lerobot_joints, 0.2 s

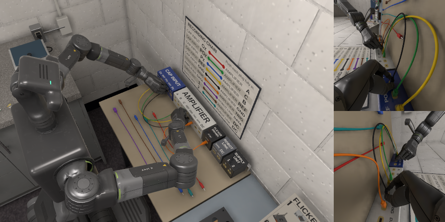R joints 76 12 -116 74 -7 -16 42, 569 79 48, 73 7 -68, -2 100 7, 1, tips 14 36 124, 16 59 126, 6 45 62, -10 43 56, -22 41 51. L joints 76 53 -116 70 9 29 10, 571 303 47, 71 -9 -70, 5 100 -7, 0, tips 14 -38 125, 16 -60 127, 7 -45 63, -10 -43 56, -22 -42 51. Torso joints 353. Base. Camera 80 -592 1209, 30 52 -80, 87 -49 0
{"right_j1.pos": 75.7, "right_j2.pos": 11.6, "right_j3.pos": -115.7, "right_j4.pos": 74.1, "right_j5.pos": -6.7, "right_j6.pos": -16.2, "right_j7.pos": 41.6, "right_grip.pos": 1, "right_thumb_x.pos": 14.0, "right_thumb_y.pos": 36.3, "right_thumb_z.pos": 124.1, "right_index_x.pos": 16.2, "right_index_y.pos": 58.9, "right_index_z.pos": 125.9, "right_middle_x.pos": 6.1, "right_middle_y.pos": 45.1, "right_middle_z.pos": 62.4, "right_ring_x.pos": -9.9, "right_ring_y.pos": 43.1, "right_ring_z.pos": 55.9, "right_little_x.pos": -22.3, "right_little_y.pos": 41.4, "right_little_z.pos": 50.5, "left_j1.pos": 76.3, "left_j2.pos": 53.2, "left_j3.pos": -116.2, "left_j4.pos": 70.2, "left_j5.pos": 9.0, "left_j6.pos": 28.5, "left_j7.pos": 9.6, "left_grip.pos": 0, "left_thumb_x.pos": 14.5, "left_thumb_y.pos": -37.5, "left_thumb_z.pos": 124.7, "left_index_x.pos": 16.1, "left_index_y.pos": -60.0, "left_index_z.pos": 126.9, "left_middle_x.pos": 6.8, "left_middle_y.pos": -44.8, "left_middle_z.pos": 62.5, "left_ring_x.pos": -9.9, "left_ring_y.pos": -43.3, "left_ring_z.pos": 55.6, "left_little_x.pos": -21.6, "left_little_y.pos": -42.0, "left_little_z.pos": 50.5, "t1.pos": 352.9, "forward.pos": 0.0, "left.pos": 0.0, "turn_left.pos": 0.0}

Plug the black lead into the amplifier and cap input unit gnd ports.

{"right_j1.pos": 76.0, "right_j2.pos": 11.7, "right_j3.pos": -115.9, "right_j4.pos": 74.5, "right_j5.pos": -6.4, "right_j6.pos": -16.8, "right_j7.pos": 41.5, "right_grip.pos": 3, "right_thumb_x.pos": 14.0, "right_thumb_y.pos": 34.5, "right_thumb_z.pos": 124.1, "right_index_x.pos": 16.2, "right_index_y.pos": 59.8, "right_index_z.pos": 125.9, "right_middle_x.pos": 6.0, "right_middle_y.pos": 45.1, "right_middle_z.pos": 62.4, "right_ring_x.pos": -9.9, "right_ring_y.pos": 43.2, "right_ring_z.pos": 55.8, "right_little_x.pos": -22.0, "right_little_y.pos": 41.5, "right_little_z.pos": 50.4, "left_j1.pos": 76.3, "left_j2.pos": 53.3, "left_j3.pos": -116.1, "left_j4.pos": 70.6, "left_j5.pos": 9.0, "left_j6.pos": 28.2, "left_j7.pos": 9.5, "left_grip.pos": 2, "left_thumb_x.pos": 14.4, "left_thumb_y.pos": -36.0, "left_thumb_z.pos": 124.7, "left_index_x.pos": 16.1, "left_index_y.pos": -60.8, "left_index_z.pos": 126.4, "left_middle_x.pos": 6.8, "left_middle_y.pos": -44.8, "left_middle_z.pos": 62.4, "left_ring_x.pos": -10.7, "left_ring_y.pos": -42.8, "left_ring_z.pos": 55.5, "left_little_x.pos": -21.2, "left_little_y.pos": -42.1, "left_little_z.pos": 50.4, "t1.pos": 352.9, "forward.pos": 0.1, "left.pos": 0.0, "turn_left.pos": 0.0}
